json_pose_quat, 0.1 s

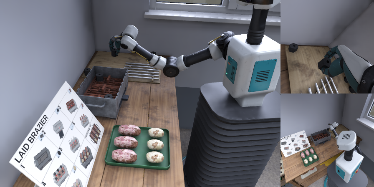R 622 -505 973, 14 -24 -96, 51 -81 27, 36, tips 14 21 124, 24 72 126, 6 72 126, -10 43 56, -22 41 51. Base. Camera 633 838 1561, -12 -82 -57, -99 12 3
{"arm": {"position": [0.622, -0.505, 0.973], "rotation": [0.134, 0.952, 0.273, 0.035], "gripper": 0.036, "thumb": [0.014, 0.021, 0.124], "index": [0.024, 0.072, 0.126], "middle": [0.006, 0.072, 0.126], "ring": [-0.010, 0.043, 0.056], "little": [-0.022, 0.041, 0.051]}, "base": [0.000, 0.000, 0.000]}

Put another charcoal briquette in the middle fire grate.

{"arm": {"position": [0.646, -0.449, 0.989], "rotation": [0.133, 0.950, 0.279, 0.038], "gripper": 0.021, "thumb": [0.015, 0.034, 0.122], "index": [0.023, 0.066, 0.124], "middle": [0.006, 0.067, 0.124], "little": [-0.021, 0.041, 0.051]}}
